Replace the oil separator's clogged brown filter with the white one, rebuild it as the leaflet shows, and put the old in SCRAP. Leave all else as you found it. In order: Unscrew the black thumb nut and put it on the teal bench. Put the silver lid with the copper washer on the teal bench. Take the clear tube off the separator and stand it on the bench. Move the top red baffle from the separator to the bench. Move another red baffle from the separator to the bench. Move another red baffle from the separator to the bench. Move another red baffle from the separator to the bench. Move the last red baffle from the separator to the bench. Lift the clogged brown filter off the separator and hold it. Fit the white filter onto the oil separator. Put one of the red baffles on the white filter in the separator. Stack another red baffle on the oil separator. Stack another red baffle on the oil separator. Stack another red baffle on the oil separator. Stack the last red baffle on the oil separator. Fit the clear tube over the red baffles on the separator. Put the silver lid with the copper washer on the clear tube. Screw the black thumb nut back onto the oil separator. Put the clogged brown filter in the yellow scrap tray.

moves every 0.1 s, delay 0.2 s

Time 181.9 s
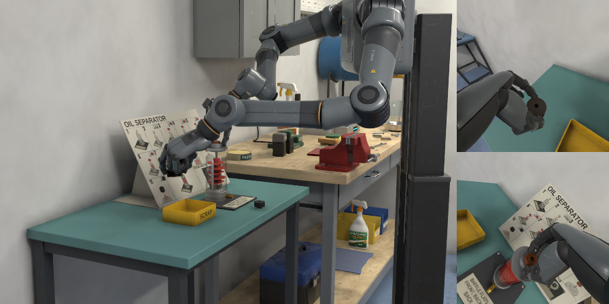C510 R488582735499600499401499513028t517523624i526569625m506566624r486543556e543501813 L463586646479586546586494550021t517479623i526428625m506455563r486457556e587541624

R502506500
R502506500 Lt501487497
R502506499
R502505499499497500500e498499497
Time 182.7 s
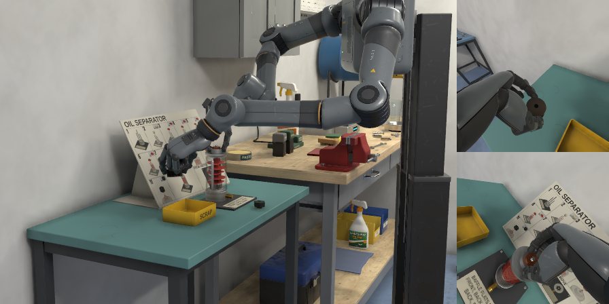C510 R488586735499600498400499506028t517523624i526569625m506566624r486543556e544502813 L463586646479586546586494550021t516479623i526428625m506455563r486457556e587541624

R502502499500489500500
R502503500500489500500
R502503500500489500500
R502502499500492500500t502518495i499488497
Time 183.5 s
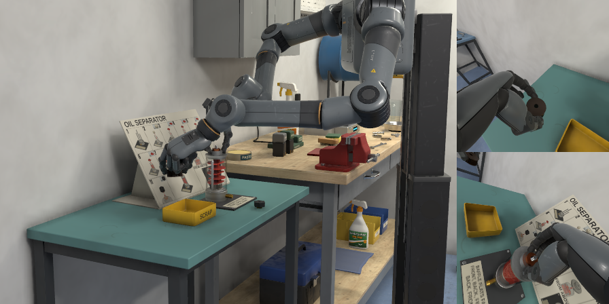C510 R487588735500600498402499478028t517523623i526569625m506566624r486543556e545499817 L463586646479586546586494550021t516479623i526428625m506455563r486457556e587541624

R503502500t501508499i500495499m500497499 Lt503488498
Rt501500500i500501500m500500501
R502503499t500499500m500501500
Rt500498500i500501500m500501500
Rt500498500i500502500m500503500
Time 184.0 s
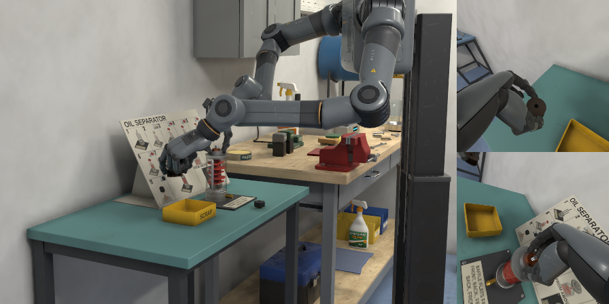C510 R488588735500600498402499478029t516523624i526570625m506567625r486543556e545499817 L463586646479586546586494550021t517479623i526428625m506455563r486457556e587541624

R502503500t501497500i500503500m500504500
R502497500t501490500i501508500m500512500r500498504
R502488501t501483500i501513500m500519499r500499505
R504479500t500486500i501513500r500499505
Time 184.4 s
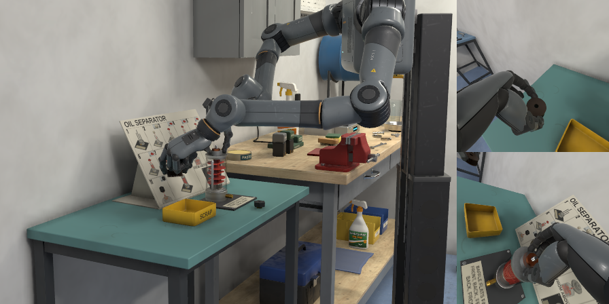C510 R487588735500600498402499478033t516521623i526572625m506569625r486543556e545499817 L463586646479586546586494550021t517479623i526428625m506455563r486457556e587541624

R508475498t500493500m500508500r500499506e496484500
R516480494t500499500e496489498
R527491488r500499504e497499496
R537498483m500499500e496506492
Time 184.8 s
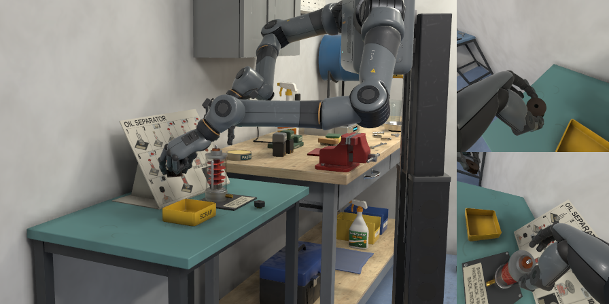C510 R489580734499600498402499478064t517506624i527586625m506587624r487541562e545494819 L463586646479586546586494550021t517479623i526428625m506455563r486457556e587541624

R544502480e495509490
R542508481500502500500
R537518484501504500500
R530530487501507499500
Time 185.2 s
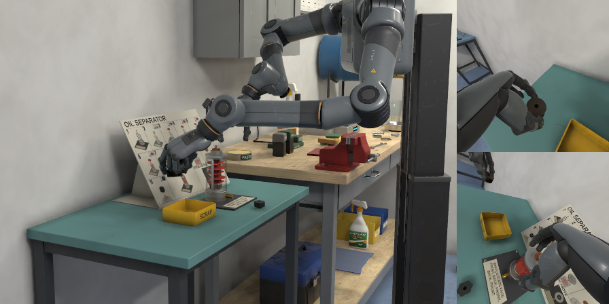C510 R503577727499600497402499478064t517506624i527587625m506587625r487540566e545496818 L463586646479586546586494550021t517479623i526428625m506455563r486457556e587541624

R521541490501510499500e500533477
R515548493501512500500e502534476
R512548495501512500500e505533476
R512548495501512500500e508532477
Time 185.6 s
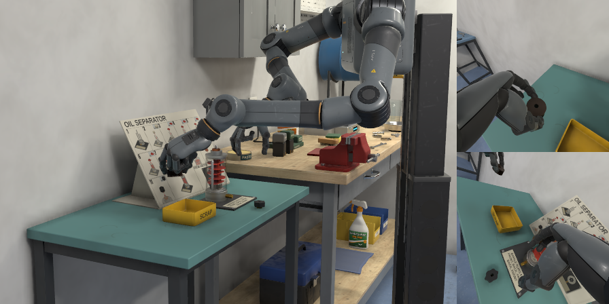C510 R516589721500600499401500489064t517507624i527587625m506587625r487540566e544509810 L463586646479586546586494550021t517479623i526428625m506455563r486457556e587541624

R511544495500511500500e510529477
R509536497500509500500e509522482
R506525498500506500500
R504515499500503500500
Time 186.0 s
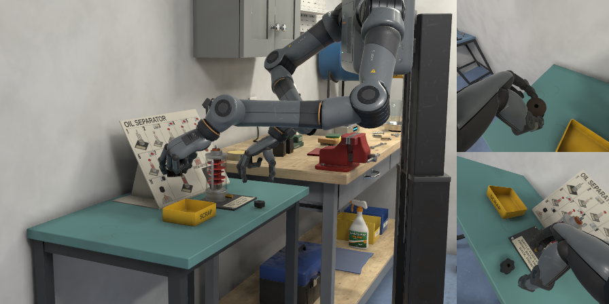C510 R520610719500600500400500507064t517507624i527587625m506587625r487540566e548524800 L463586646479586546586494550021t517479623i526428625m506455563r486457556e587541624

hold
R502501500
hold
Rt500501500
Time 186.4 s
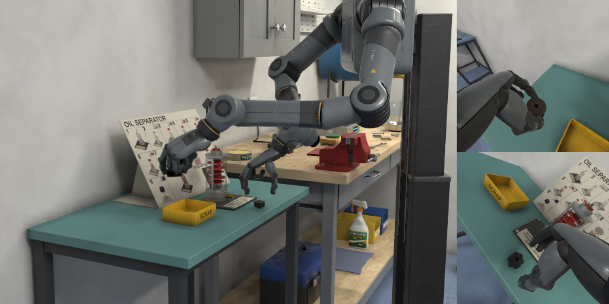C510 R522617718500600500401500513064t517507624i527587625m506587625r487540566e551529796 L463586646479586546586494550021t517479623i526428625m506455563r486457556e587541624

R501504495t500505500i500495500m500495500
R500511486i499491500
R499517486t500505500i500495500m500495500
R500518492t500504500i500496500m500495500
R501514498t500504500i500497500m500495500
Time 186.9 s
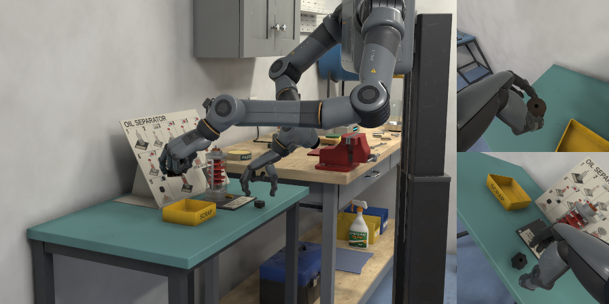C510 R522619716500600500401500513057t517510624i527582625m506583625r487540566e551530793 L463586646479586546586494550021t517479623i526428625m506455563r486457556e587541624

Rt500504500
R501502501
Rt500509499i500495499m500496499r500500498
Rt500499500i500498500m500499500r500500501
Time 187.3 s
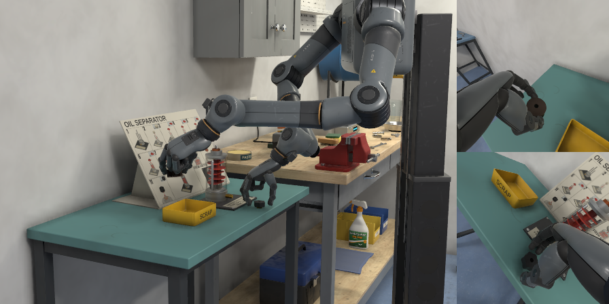C510 R521625713500600500401500513047t517514624i526578625m506578625r487540566e553533790 L463586646479586546586494550021t517479623i526428625m506455563r486457556e587541624

Rt500504500i499494500m500495500r500500501
R501502500t500507500i499490500m500490500e496497496
Rt500511500i499487500m500488500
Rt500511500i499494500m500490500
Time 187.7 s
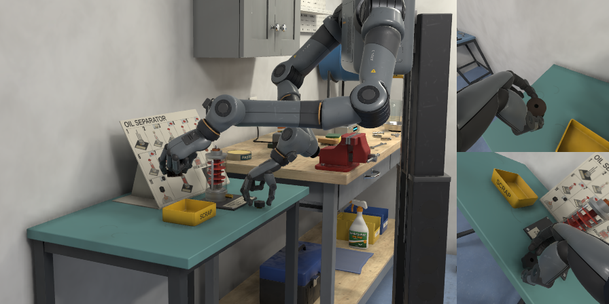C510 R521625713500600500401500513040t517518623i526574625m506575624r487540566e553533789 L463586646479586546586494550021t517479623i526428625m506455563r486457556e587541624

R502501501t501500500i500498499m500501500
Rt501507498i500497498m500499498r500500499
Rt501512497i500494498m500496498r500500497
Rt501515496i499492498m500494498
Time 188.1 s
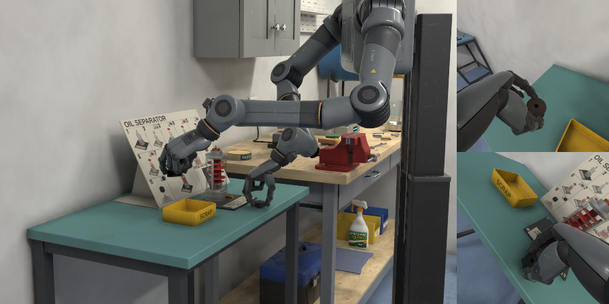C510 R521625713500600500401500513028t516522624i525567625m506567625r487540567e552533789 L463586646479586546586494550021t517479623i526428625m506455563r486457556e587541624

R501494500r500500497
R501483500t502514497i499491498m500493498r500500497
R499471502501499500500r500500497
R497461503501496500500r500500497e486478515
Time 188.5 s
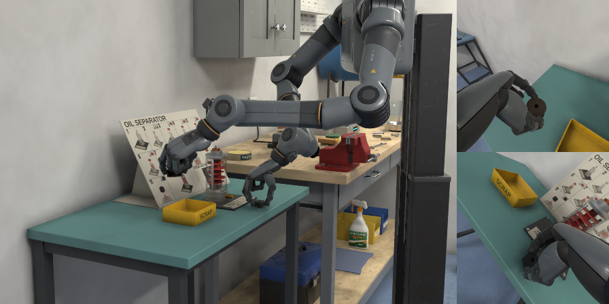C510 R521624713500600500401500513027t516524623i525567625m506567624r487540564e552532789 L463586646479586546586494550021t517479623i526428625m506455563r486457556e587541624

R491454507500491500500e482468521
R485452511500485500500r500500497e482461527
R481452513500482500500e485456530
R480452513500482500500e489454529
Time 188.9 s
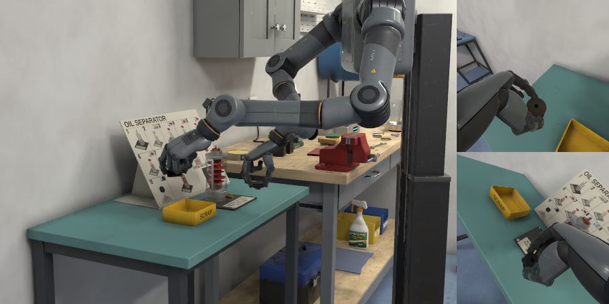C510 R519608715500600500400500506027t517523623i525567625m506566624r487540560e547524797 L463586646479586546586494550021t517479623i526428625m506455563r486457556e587541624

R480453513500482500500r500501498e493453527
R480455513500482500500e497453525
R477463515500485500500
R473477518500490500500r500502499
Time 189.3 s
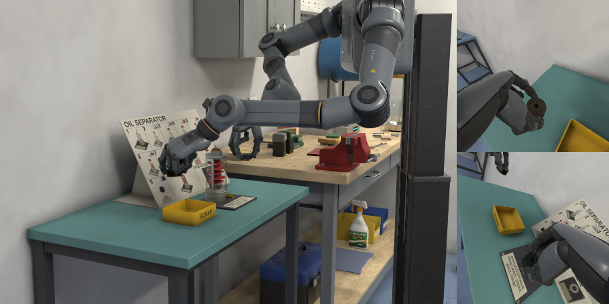C510 R510586721500600500402500478027t517523623i525567625m506566624r487541558e543504810 L463586646479586546586494550021t517479623i526428625m506455563r486457556e587541624

R470492520500494500500
R468504521
R473509518
R480508513
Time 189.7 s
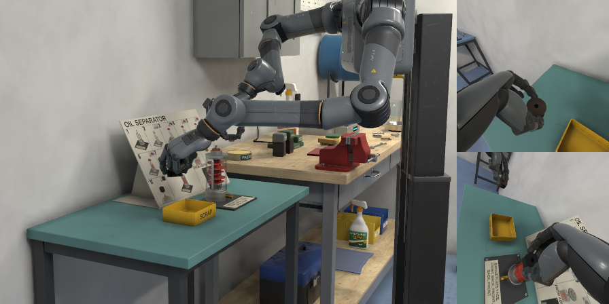C510 R498575728500600500408500462027t517523623i525567625m506566624r486543556e545491819 L463586646479586546586494550021t517479623i526428625m506455563r486457556e587541624

R489504508e496498495
R497502504
hold
hold
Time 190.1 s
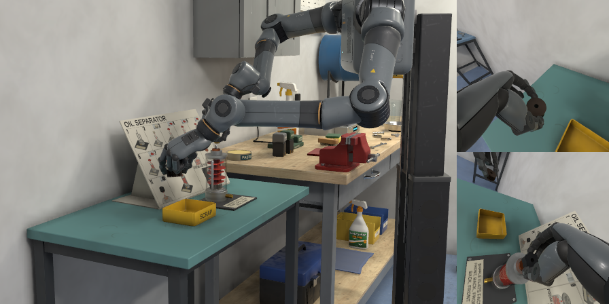C510 R488578734500600500408500462027t517523623i525567625m506566624r486543556e545490820 L463586646479586546586494550021t517479623i526428625m506455563r486457556e587541624

hold
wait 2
R503501500
hold
R502501500
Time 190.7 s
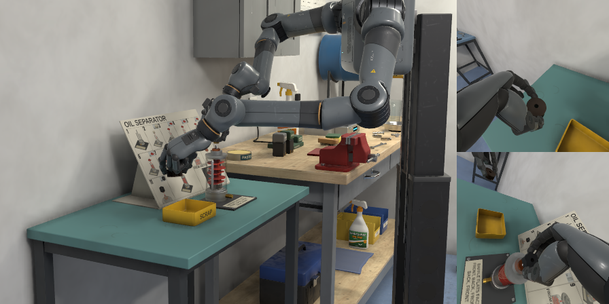C510 R487578735500600500408500462027t517523623i525567625m506566624r486543556e545490820 L463586646479586546586494550021t517479623i526428625m506455563r486457556e587541624

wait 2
R501502500
R501502501
R501503501
R502505501
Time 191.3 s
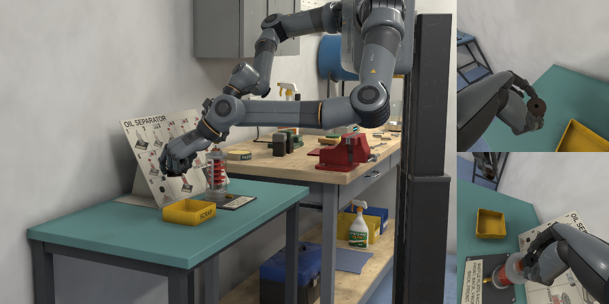C510 R487578735500600500408500462027t517523623i525567625m506566624r486543556e545490820 L463586646479586546586494550021t517479623i526428625m506455563r486457556e587541624

R502506500
R502505500
hold
R502501500
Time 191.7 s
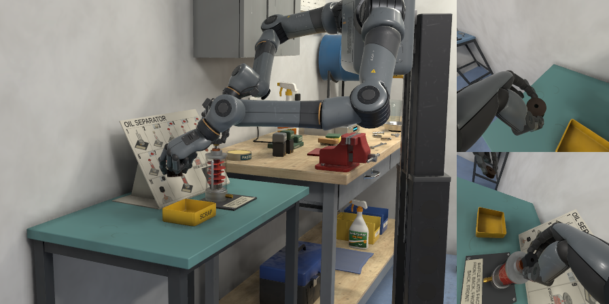C510 R487580735500600500408500462027t517523623i525567625m506566624r486543556e545492820 L463586646479586546586494550021t517479623i526428625m506455563r486457556e587541624

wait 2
R502503500
R501505500500502499500
R501504501500510499500
R502503501500520500500
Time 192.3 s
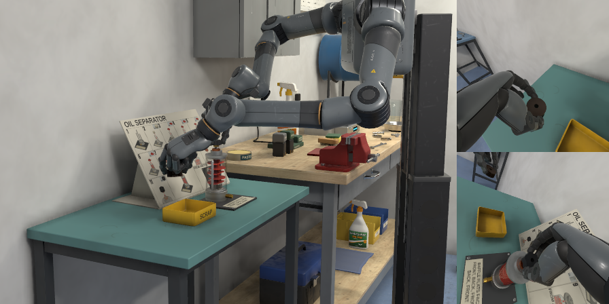C510 R487581735500600500408500462027t517523623i525567625m506566624r486543556e545492819 L463586646479586546586494550021t517479623i526428625m506455563r486457556e587541624

R502503501501525500500e492511484
R502503501501524500500
R502503501500515500500
hold
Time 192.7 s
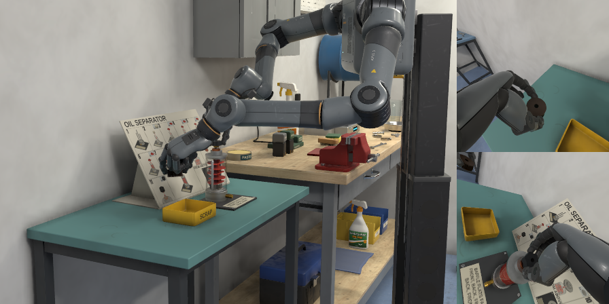C510 R487581735500600500401500486027t517523623i525566625m506566624r486543556e544496816 L463586646479586546586494550021t517479623i526428625m506455563r486457556e587541624

hold
R502502501t501511498i500494499m500496499
R502501501501498499500t500504500i500498500m500498500
R502501501501484500500t500499500i500501500m500501500
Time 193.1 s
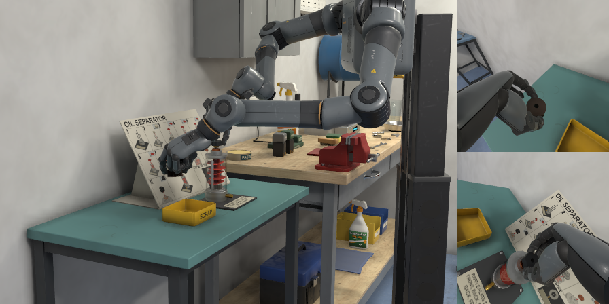C510 R487581735500600500400500499027t516523623i525566625m506566624r486543556e543497815 L463586646479586546586494550021t517479623i526428625m506455563r486457556e587541624

R501502499500471500500t500499500m500501500
R496502491500473500500t500498500i500502500m500502500e495489496
R490501483500483501500t500498500i500503500m500502500e488493483
R486500482500491501500t500497500i501507500m500507500r500499502
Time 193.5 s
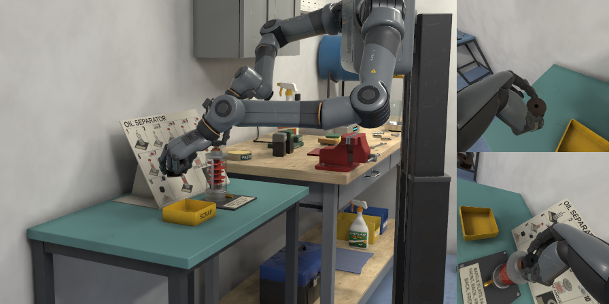C510 R487581734501600501403501476030t516521624i525568625m506568625r486543556e544495817 L463586646479586546586494550021t517479623i526428625m506455563r486457556e587541624

R485501485500496500500t502501499i501509500m500509500r500499505 L500502498500500500500
R483501493t501506499r500499505
R481500501499499501500t499509499r500499505
R484500510t497511499r500499505
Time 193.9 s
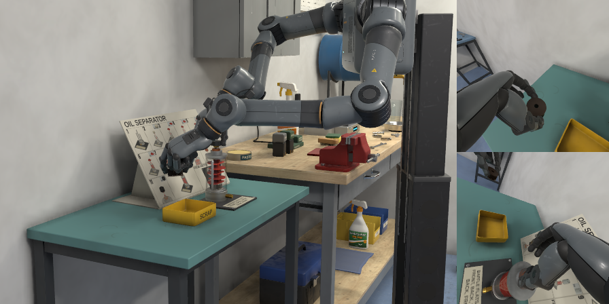C510 R483581728501600501409501459051t518507624i526574625m506574625r487542558e541493812 L463586646479586546586494550021t517479623i526428625m506455563r486457556e587541624

R489501517500499501500t493510500r500499505
R494502522501499500500t492505500 L502500503
R503502522t491498500 L502500504
R512503518500499500500t493493500
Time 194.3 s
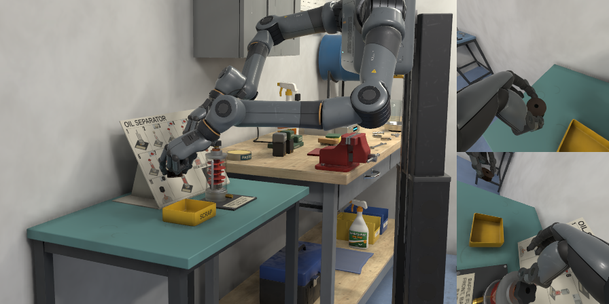C510 R476581728500600500409500458041t522520623i526578625m506577625r487541565e540492811 L463586645479586546586494550021t517479623i526428625m506455563r486457556e587541624

R518503511500498500500t495490501 L502499501
R520503502500498500500t499488501 L503499499
R519502494500498500500t501489501
R516501488t504491501e494500491 L503500498
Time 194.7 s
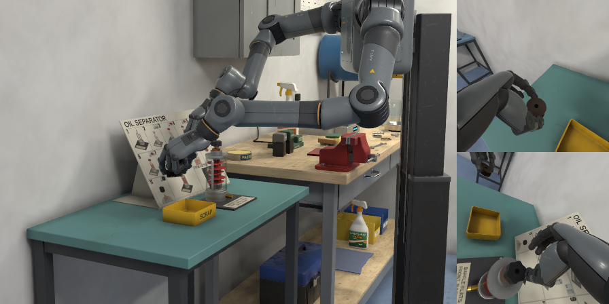C510 R479581736500600500410500456039t512522622i526578625m506577625r487541566e543491817 L462586647479586546586494550021t517479623i526428625m506455563r486457556e587541624

R511500484500499500500t506495501
R504501482500499500500t507499501 L502501498
R497501482500499500500t507504501 L502501498
R491500487500499500500t506508500
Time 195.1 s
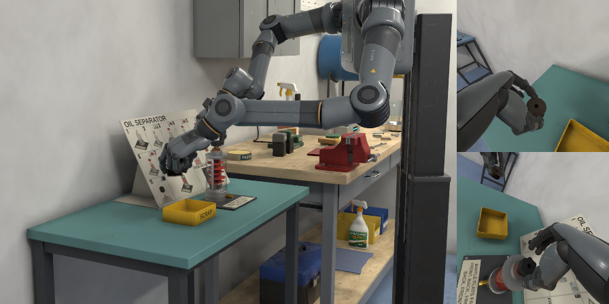C510 R484582733500600501411500454054t512507623i526578625m506577625r487541566e543492817 L463586647479586546587494550021t517479623i526428625m506455563r486457556e587541624

R486500493500499500500t504511500
R484501501t501514500 L500502501
R484501508500499501500t497514500
R488501515t495511499
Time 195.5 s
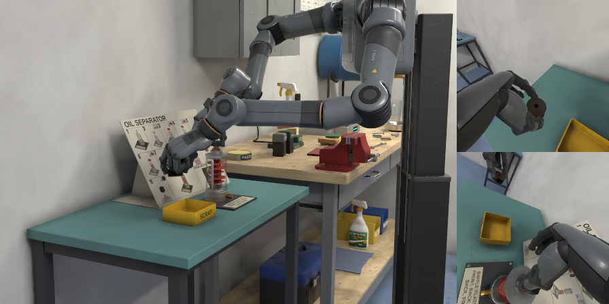C510 R482582726501600500412501452056t522505624i526578625m506577625r487541566e540492811 L463586646479586546586494550021t517479623i526428625m506455563r486457556e587541624

R493501522t491508499 L500500503
R503502522500499500500t492500500
R511503519500498500500t491494500 L502499503
R517503512t493489501
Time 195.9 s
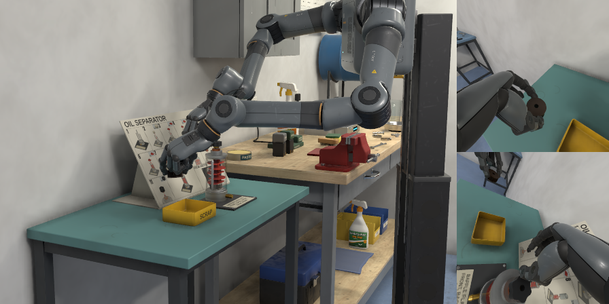C510 R476581730500600500413500451036t523525622i526578625m506577625r487541566e540491812 L463586645479586546586494550021t517479623i526428625m506455563r486457556e587542624

R521503503500498500500t496486501
R520502494t500487501e497501495 L503500498
R517501488500499499500t503489501 L503500497
R511501483500499499500t505493501
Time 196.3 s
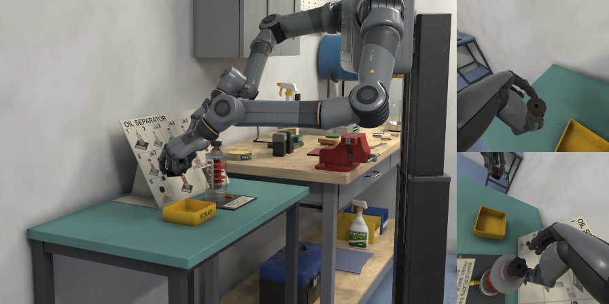C510 R480582736500600500414500449041t511521622i526578625m506577625r487541566e544491818 L462586647479586546587494550021t517479623i526428625m506455563r486457556e587542624

R505501481500499500500t506498501
R497501482500499500500t507503501
R491501486500499500500t506508501
R486500493500499501500t504512501
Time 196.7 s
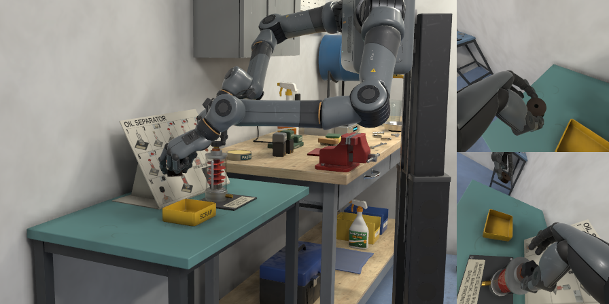C510 R485582730500600501415500447057t513504623i526578625m506577625r487541566e542491815 L463586647479586546587494550021t517479623i526428625m506455563r486457556e587541624

R484501501500499501500t501515500
R484501509500499500500t497515499
R487501516500499500500t495511499 L500501502
R494502522t491506499
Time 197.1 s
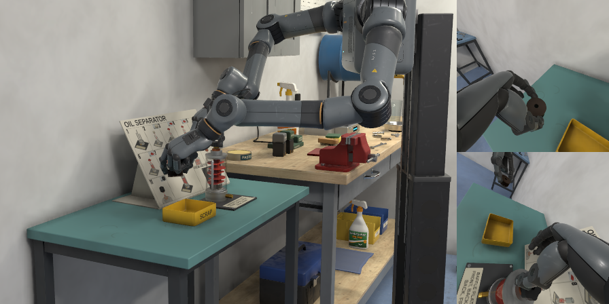C510 R480582725500600500417500445052t524509624i526578625m506577625r487541566e540491811 L463586646479586546586494550021t517479623i526428625m506455563r486457556e587541624

R503503522500499500500t492500500 L501500504
R512503518501498500500t492494501 L502499503
R518503512t495490501
R521502502500499500500t498487501
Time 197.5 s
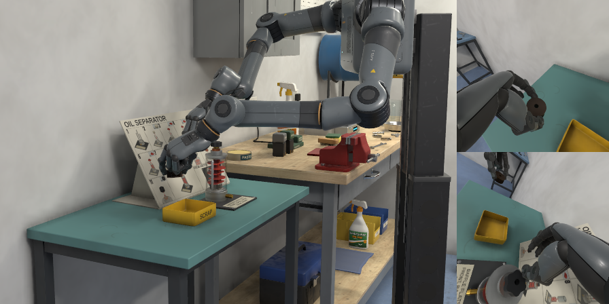C510 R476581732500600500417500444034t519527622i526578625m506577625r487541566e541489814 L462586646479586546586494550021t517479623i526428625m506455563r486457556e587541624

R520502494499498500500t501487501e498501497 L503500498
R517502487t504490501e495501492 L503500498
R512501484500499500500t506495501
R508501487t507500501 L502501498
